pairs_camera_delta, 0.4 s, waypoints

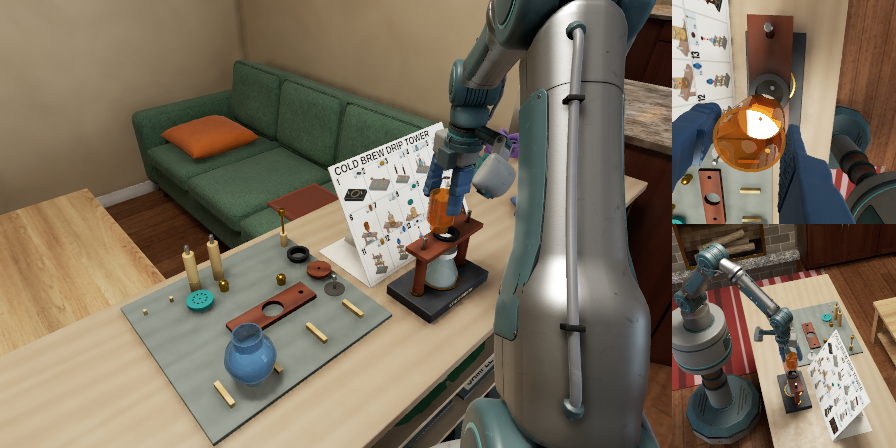R 233 -33 878, -1 83 56, 45 50 -74, 59. Base. Camera 713, 0 -83 -56

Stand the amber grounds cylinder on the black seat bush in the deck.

position x=+3 y=-1 z=+1 rotation rx=+0.0 ry=+0.0 rz=+0.0 grip=-10 | base forward=+0 left=+0 turn_left=+0.0
